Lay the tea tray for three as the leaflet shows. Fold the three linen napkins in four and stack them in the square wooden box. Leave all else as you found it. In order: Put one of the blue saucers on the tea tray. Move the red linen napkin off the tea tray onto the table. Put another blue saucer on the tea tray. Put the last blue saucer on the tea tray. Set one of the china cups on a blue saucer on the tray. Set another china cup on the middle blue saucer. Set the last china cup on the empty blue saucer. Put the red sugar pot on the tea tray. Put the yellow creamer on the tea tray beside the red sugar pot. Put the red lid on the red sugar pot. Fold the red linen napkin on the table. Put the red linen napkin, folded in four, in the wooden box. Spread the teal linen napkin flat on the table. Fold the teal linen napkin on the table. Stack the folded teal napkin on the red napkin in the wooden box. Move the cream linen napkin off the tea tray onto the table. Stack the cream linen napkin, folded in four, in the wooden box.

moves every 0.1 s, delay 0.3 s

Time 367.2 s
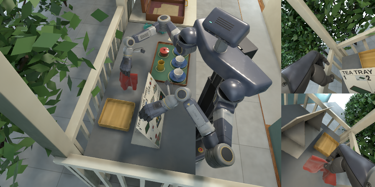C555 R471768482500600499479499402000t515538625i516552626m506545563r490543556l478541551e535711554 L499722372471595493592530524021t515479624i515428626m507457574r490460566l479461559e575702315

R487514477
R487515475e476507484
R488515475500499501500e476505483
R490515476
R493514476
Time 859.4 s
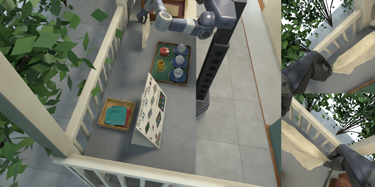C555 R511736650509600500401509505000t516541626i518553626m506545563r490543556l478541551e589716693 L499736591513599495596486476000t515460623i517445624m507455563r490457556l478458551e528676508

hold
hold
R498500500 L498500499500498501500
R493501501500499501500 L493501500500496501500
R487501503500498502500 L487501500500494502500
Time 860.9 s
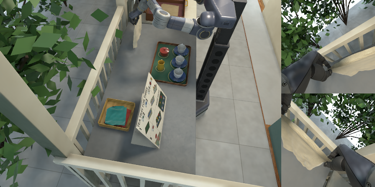C555 R491740656502600500400502498000t516541626i518553626m506545563r490543556l478541551e582718689 L478740594502600498600498503000t515460623i517445624m507455563r490457556l478458551e525680519

R486505502500500502500 L486505501500500504500
R490504501 L490504501
R494502501 L494502500
R498500500500500501500 L498501499500500501500
R500499499
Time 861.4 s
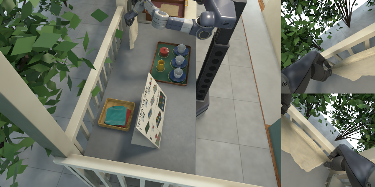C555 R483743658499600500400499498000t516541626i518553626m506545563r490543556l478541551e578718686 L470743595496600498600504503000t515460623i517445624m507455563r490457556l478458551e524683522

hold
hold
hold
hold
L500499498
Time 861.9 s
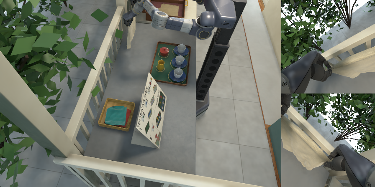C555 R481744658498600500400498498000t516541626i518553626m506545563r490543556l478541551e577719686 L469744596495600498600505503000t515460623i517445624m507455563r490457556l478458551e524683523

R501499498
L501499498
hold
hold
hold
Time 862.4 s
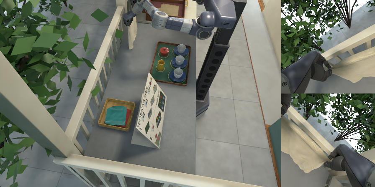C555 R481744658498600500400498498000t516541626i518553626m506545563r490543556l478541551e577719686 L468743595495600498600505503000t515460623i517445624m507455563r490457556l478458551e524684522

hold
hold
hold
hold
hold
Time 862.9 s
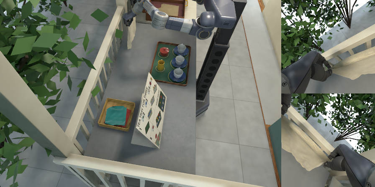C555 R481744658498600500400498498000t516541626i518553626m506545563r490543556l478541551e577719686 L468743595495600498600505503000t515460623i517445624m507455563r490457556l478458551e524683522

hold
hold
hold
hold
hold
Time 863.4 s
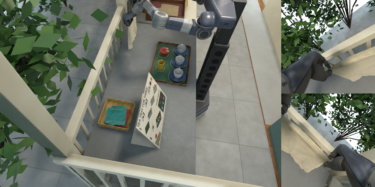C555 R481744658498600500400498498000t516541626i518553626m506545563r490543556l478541551e577719686 L468743595495600498600505503000t515460623i517445624m507455563r490457556l478458551e524683522

hold
hold
hold
hold
hold
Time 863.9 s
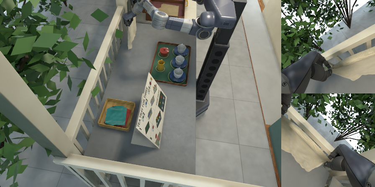C555 R481744658498600500400498498000t516541626i518553626m506545563r490543556l478541551e577719686 L468743595495600498600505503000t515460623i517445624m507455563r490457556l478458551e524683522

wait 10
R501502499 L501503498
R501506499 L502507498
R504512499 L504512499e499504502
R507516499 L507516499e499504501
R512516500 L512516500
R517515500 L517515499
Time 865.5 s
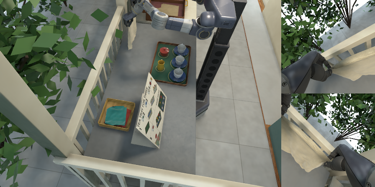C555 R481746658498600500400498498000t516541626i518553626m506545563r490543556l478541551e578721686 L469746595496600498600505503000t515460623i517445624m507455563r490457556l478458551e524684522

R521513499 L520513498
R523511498 L522511498501500499500
R524509498500500499500e516508505 L523510498501500498500e500501498
R523508498e516506505 L524509498500500498500
R523509498500500499500 L523509498500500498500
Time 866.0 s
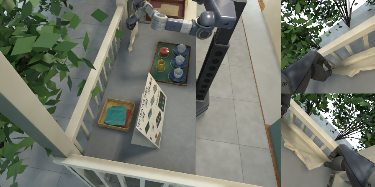C555 R489755658498600500400498498000t516541626i518553626m506545563r490543556l478541551e587728688 L476754595495600498600505503000t515460623i517445624m507455563r490457556l478458551e524687521

R523510498 L522510498500500498500
R522512497500500498500 L522512497500500498500
R521513497 L521513497500500498500
R521513497 L520514497500500498500
R520514496500500499500e517509500 L521514497500500498500e499504502
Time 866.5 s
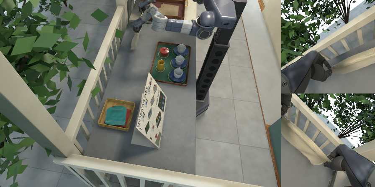C555 R502760657499600500400499498000t516541626i518553626m506545563r490543556l478541551e597733689 L489760594499600499600501503000t515460623i517445624m507455563r490457556l478458551e523688519

R520514496 L520515497500500498500e499505501
R520515497 L520515497500500498500e499507502
R519516497500500499500 L519516496e499508502
R519516496 L519516496500500499500e499508502
R519516496501500499500 L519516496
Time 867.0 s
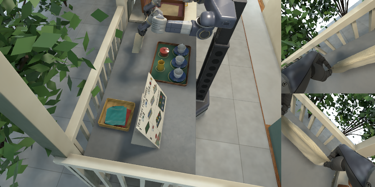C555 R513768655501600500400501498000t516541626i518553626m506545563r490543556l478541551e608739689 L500768593503600499600497503000t515460623i517445624m507455563r490457556l478458551e523691520

R518516496 L518516496500500499500
R517514496500500499500 L517516496500500498500
R516513496 L516514496
R512510497 L512510497
R508506497 L508507497
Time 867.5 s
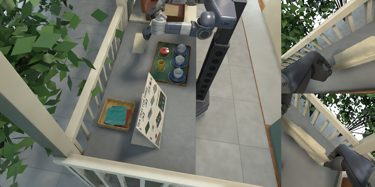C555 R522778654502600500400502498000t516541626i518553626m506545563r490543556l478541551e618746685 L510778591505600499600495503000t515460623i517445624m507455563r490457556l478458551e522696521

R504503498 L504503498
R502500499
hold
hold
hold
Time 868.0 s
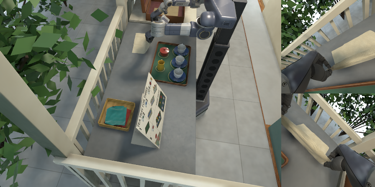C555 R527782652503600500400503498000t516541626i518553626m506545563r490543556l478541551e622748683 L514782590506600499600495504000t515460623i517445624m507455563r490457556l478458551e522698521

R498501499500500499500 L500501499e500499501
R495504500500502499500 L499504499500502499500e500498500
R491507500500503498500 L497507499500504499500
R488509500500504497500 L495509499500504499500
R485511500500504497500 L493511499500504499500
R484512500500504498500 L491512500501504499500
